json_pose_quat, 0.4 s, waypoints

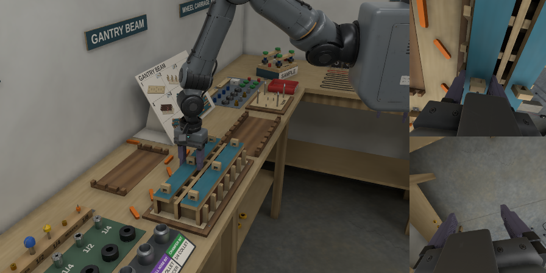R 533 -196 853, 0 0 -100, -43 -90 0, 94. L -63 627 931, 0 1 -100, -31 -95 -1, 50. Base. Camera -1068 477 1551, 88 9 -46, 10 -99 -1
{"right": {"position": [0.533, -0.196, 0.853], "rotation": [0.000, -0.975, 0.223, 0.000], "gripper": 0.094}, "left": {"position": [-0.063, 0.627, 0.931], "rotation": [0.004, -0.988, 0.157, 0.001], "gripper": 0.050}, "base": [0.000, 0.000, 0.000]}

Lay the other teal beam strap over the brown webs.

{"right": {"position": [0.534, -0.197, 0.853]}, "left": {"position": [-0.063, 0.627, 0.930], "rotation": [0.002, -0.987, 0.160, 0.001], "gripper": 0.060}, "base": [0.000, 0.000, -0.001]}
